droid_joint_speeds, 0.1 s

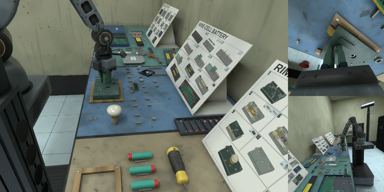R joints 68 25 127 0 28 -21, 194 -332 842, 0 -1 -100, -72 -69 1, 13. Torso joints 479. Base. Camera -597 -371 1225, 85 -15 -51, -15 -99 4

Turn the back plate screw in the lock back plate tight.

[0.06, 0.03, -0.06, 0.03, 0.03, -2.19, 0.86, 0.000, 0.000, 0.000, 0.00]
